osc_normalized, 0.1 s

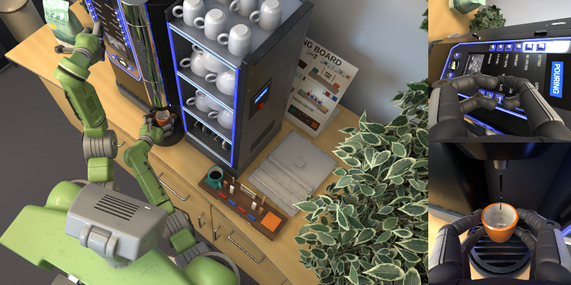R 589 315 102, 90 16 -40, 17 -98 0, 50, tips 19 -32 146, 18 34 146, -18 31 146, -18 -30 146. L 566 472 538, 82 39 -41, 40 10 91, 0, tips 0 0 147, 18 -11 108, -18 -11 108, -18 11 108. Base. Camera -19 -275 1493, 39 23 -89, 47 -88 -2

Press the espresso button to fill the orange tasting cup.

[0.000, 0.000, 0.000, 0.000, 0.000, 0.000, 0.44, 0.000, 0.000, 0.000, 0.000, 0.000, 0.000, 0.000, 0.000, 0.000, 0.000, 0.000, 0.000, 0.000, 0.000, 0.000, 0.000, 0.000, 0.000, 1.00, 0.000, 0.000, 0.000, 0.000, 0.000, 0.000, 0.000, 0.000, 0.000, 0.000, 0.000, 0.000, 0.000, 0.000, 0.000]
